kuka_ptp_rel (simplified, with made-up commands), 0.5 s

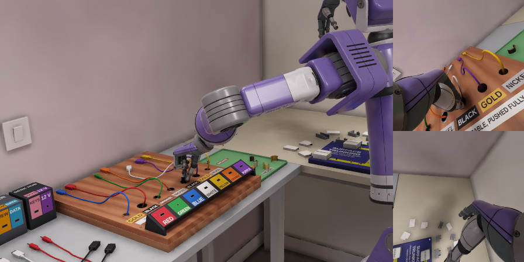R joints 134 27 -92 16 -93 106 -171, 561 -368 437, -44 18 -88, 83 -29 -47, 96, tips 15 -12 123, 21 106 124, 4 106 125, -13 107 122. L joints 69 81 -80 115 20 -55 82, 451 405 62, 10 13 -99, -94 -32 -14, 0, tips 14 -39 126, 17 -52 126, 6 -44 66, -10 -41 59. Torso joints 489. Base. Camera -763 1141 645, 80 -52 -29, -55 -83 -5

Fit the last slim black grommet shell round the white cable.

R: PTP_REL {A1 -0.01, A2 -0.30, A3 -0.04, A4 -0.62, A5 -0.05, A6 -0.03, A7 -0.33}
L: PTP_REL {A1 1.31, A2 1.18, A3 0.91, A4 -4.42, A5 13.47, A6 7.07, A7 -6.62}
